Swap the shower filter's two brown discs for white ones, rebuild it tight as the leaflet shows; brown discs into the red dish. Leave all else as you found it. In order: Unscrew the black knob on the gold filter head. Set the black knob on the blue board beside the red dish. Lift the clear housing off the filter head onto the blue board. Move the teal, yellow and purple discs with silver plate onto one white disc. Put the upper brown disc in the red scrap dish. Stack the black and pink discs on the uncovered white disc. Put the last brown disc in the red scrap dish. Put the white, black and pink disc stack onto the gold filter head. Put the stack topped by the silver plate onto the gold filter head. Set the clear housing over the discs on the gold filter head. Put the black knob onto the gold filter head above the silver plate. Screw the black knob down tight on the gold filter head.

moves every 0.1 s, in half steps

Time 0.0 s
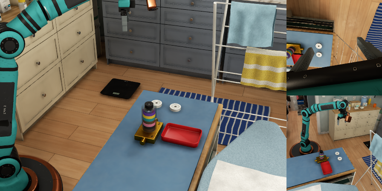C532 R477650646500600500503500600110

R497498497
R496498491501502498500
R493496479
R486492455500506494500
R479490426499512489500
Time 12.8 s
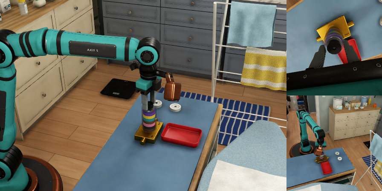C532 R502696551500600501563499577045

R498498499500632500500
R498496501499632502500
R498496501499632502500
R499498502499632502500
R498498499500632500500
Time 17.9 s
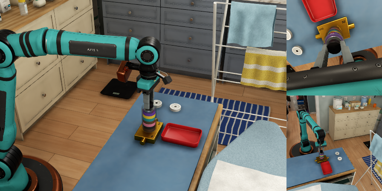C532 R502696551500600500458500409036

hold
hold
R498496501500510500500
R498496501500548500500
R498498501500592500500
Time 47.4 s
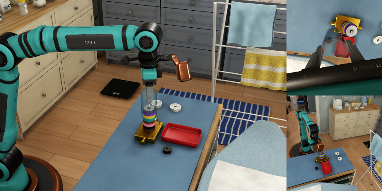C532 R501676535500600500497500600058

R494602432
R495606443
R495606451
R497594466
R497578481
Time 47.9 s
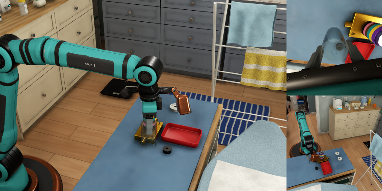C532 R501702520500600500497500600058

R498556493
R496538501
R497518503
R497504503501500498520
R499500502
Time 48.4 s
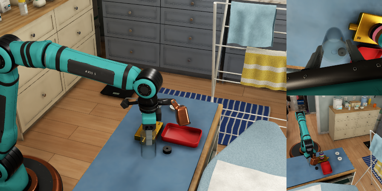C532 R501711518500600500497500600058

hold
hold
hold
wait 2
R498484501
R498468501
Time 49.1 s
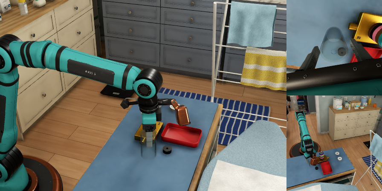C532 R501710519500600500497500600078

R497440503
R497420510499500496500
R493418527500500485500
R488430544501500473500
R484456560501500465500
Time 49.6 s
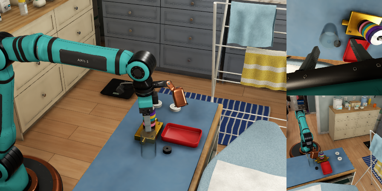C532 R500695524511599501497500600078

R481474567501500459500
R480492571500500456500
R480498573500500454488
R480504571502500455500
R480506571502500455500
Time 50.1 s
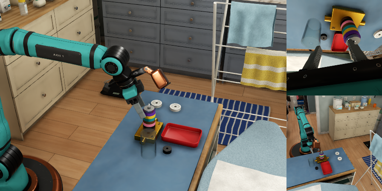C532 R495694539543590501496500600066

R483510570501500457500
R486512567501500459500
R496516551500500469500
R504518532501500480500
R506514514
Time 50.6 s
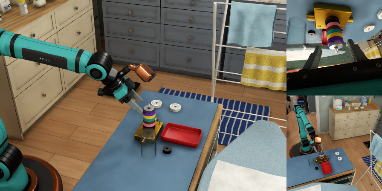C532 R494697551564577502497500600066

R503506505501500496500
hold
hold
hold
R508508500
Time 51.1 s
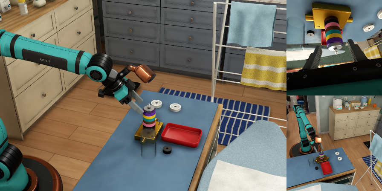C532 R494698551564577502497500600066

R518520501
R533538501
R539548500
R535544499
R527532501
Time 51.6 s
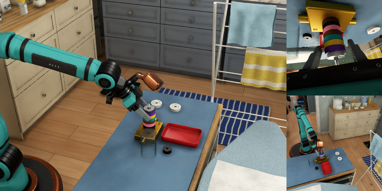C532 R502706551564577502497500600066

R512516501
hold
hold
hold
R498498499500500500460
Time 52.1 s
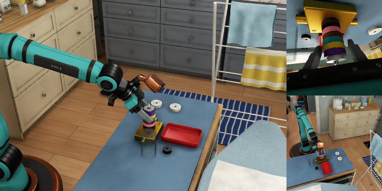C532 R503708551564577502497500600066

R498498499500500500460
R498496499500500500460
R499498502500500500490
R499498502500500500490
R498498501500500500490
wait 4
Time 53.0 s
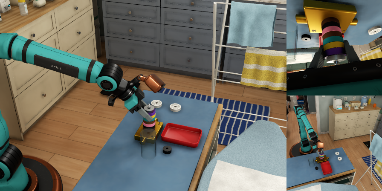C532 R503708551564577502497500600046

R498486499
R498470499
R498442499
R498418501
R498406501
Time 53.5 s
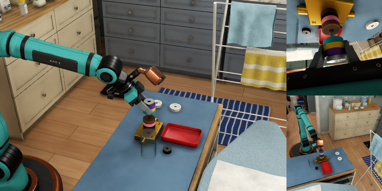C532 R503698551564577502497500600046

R499410502
R506434510
R514462525
R527494547
R540516567
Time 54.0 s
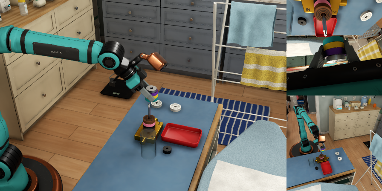C532 R506688556564577502497500600046

R550534582
R556546592
R555550594
R555550594
R555548594
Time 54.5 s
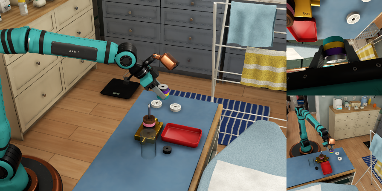C532 R518698575564577502497500600046

R555548594
R550548589
R545544577
R533534555
R520524534
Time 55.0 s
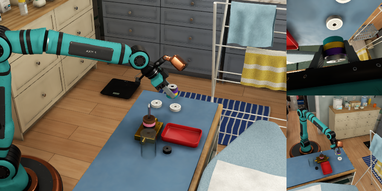C532 R529710594564577502497500600046

R506512516
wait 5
R499496498
hold
hold
hold
R502504499
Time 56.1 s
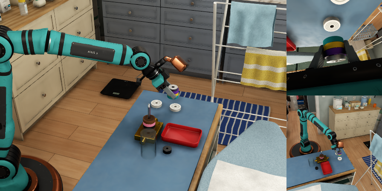C532 R530711595564577502497500600046

R506514500
R512534501
R516548502
R514554502
R508548500
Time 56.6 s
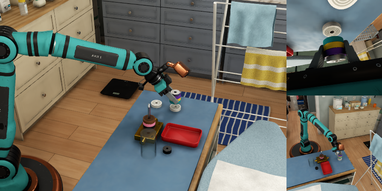C532 R533719596564577502497500600046

R500534500
R498522499
R498512499
R498506499500500500520
hold
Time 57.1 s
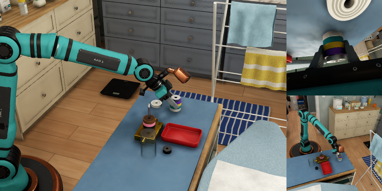C532 R533724596564577502497500600046

hold
hold
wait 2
R492488498
R482476499
R463454498
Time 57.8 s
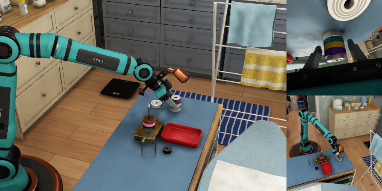C532 R532723595564577502497500600066

R445438495
R428426482
R419424471
R413430455
R409438446
